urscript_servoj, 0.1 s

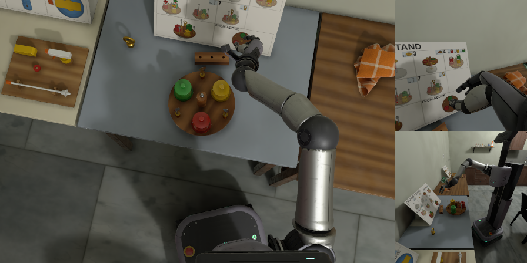R joints 118 16 26 80 60 43 -9, 697 -167 197, 64 26 -73, 37 -93 -1, 10, tips 13 23 105, 13 55 106, 5 36 62, -8 34 55. Torso joints 774. Base. Camera 210 71 1411, 19 -4 -98, -21 -98 0
servoj([2.0516, 0.2759, 0.4585, 1.3900, 1.0543, 0.7483, -0.1505])
rq_move(224)
set_thumb([0.013, 0.023, 0.105])
set_index([0.013, 0.055, 0.106])
set_middle([0.005, 0.036, 0.062])
set_ring([-0.008, 0.034, 0.055])
set_torso([0.774])
set_base([0.000, 0.000, 0.0000])

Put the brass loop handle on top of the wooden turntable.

servoj([1.9804, 0.2589, 0.4523, 1.3509, 0.9980, 0.7440, -0.0886])
rq_move(223)
set_ring([-0.008, 0.034, 0.056])
set_base([0.000, 0.000, 0.0002])
